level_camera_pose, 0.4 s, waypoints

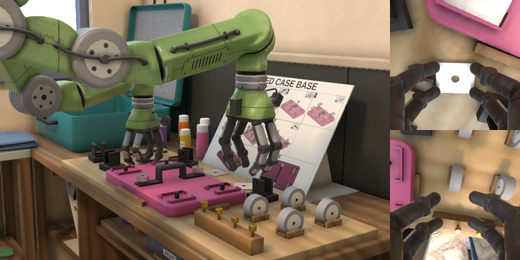R 107 270 1049, 0 100 0, 70 0 -71, 34, tips 18 -25 147, 18 25 147, -18 24 146, -18 -24 146. L -140 369 1472, 0 100 0, -61 0 -79, 37, tips 19 26 146, 18 -27 147, -18 -27 147, -18 28 147. Base. Camera 404, 0 19 98, 100 0 0
R527567512500600500570500429034t500500500i500500500m500500500r500500500 L465592618500600500439500421037t500500500i500500500m500500500r500500500 B500500500

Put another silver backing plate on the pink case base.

R527567512500600500571500429034 L465591617500600500438500421021t500494499i500510497m500510498r500490497
